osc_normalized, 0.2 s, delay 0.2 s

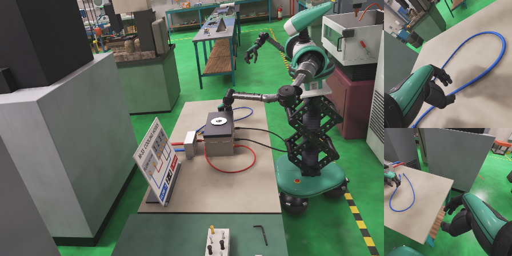R 369 -252 254, -2 49 -87, 100 4 0, 26, tips 15 26 124, 24 67 125, 6 67 125, -10 40 66, -21 39 60. L 544 260 42, -1 -1 -100, -47 88 0, 28, tips 15 -25 124, 24 -68 125, 7 -68 125, -10 -40 66, -21 -39 60. Base. Camera 374 1997 880, 21 -87 -45, -98 -16 -14

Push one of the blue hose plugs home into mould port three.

[0.000, 0.000, 0.000, 0.000, 0.000, 0.000, 0.46, 0.000, 0.000, 0.000, 0.000, 0.000, 0.000, 0.000, 0.000, 0.000, 0.000, 0.000, 0.000, 0.000, 0.000, 0.000, 0.003, 0.000, -0.025, 0.009, -0.017, 0.000, 0.42, 0.000, 0.000, 0.000, 0.000, 0.000, 0.000, 0.000, 0.000, 0.000, 0.000, 0.000, 0.000, 0.000, 0.000, 0.000, 0.000, 0.000, 0.000]
